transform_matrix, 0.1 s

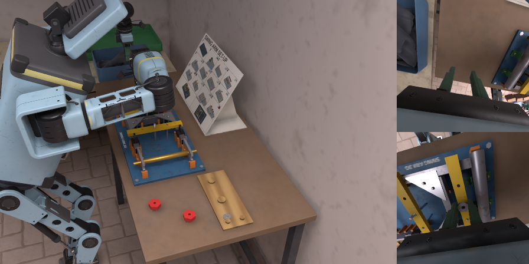R 401 87 107, 0 1 -100, 0 100 1, 23. L 395 385 181, 0 0 -100, 1 -100 0, 36. Base. Camera 133 -1350 1036, 27 76 -60, 95 -32 2
right matrix: -1.000 -0.005 -0.004 0.401 -0.005 1.000 0.006 0.087 0.004 0.006 -1.000 0.107; gripper: 0.023
left matrix: 1.000 0.006 -0.005 0.395 0.006 -1.000 0.003 0.385 -0.005 -0.003 -1.000 0.181; gripper: 0.036
base: 0.000 0.000 0.000

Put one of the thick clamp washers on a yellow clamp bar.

right matrix: -1.000 -0.005 -0.004 0.402 -0.005 1.000 -0.003 0.087 0.004 -0.003 -1.000 0.107; gripper: 0.000
left matrix: 1.000 0.006 -0.005 0.395 0.006 -1.000 0.003 0.385 -0.005 -0.003 -1.000 0.182
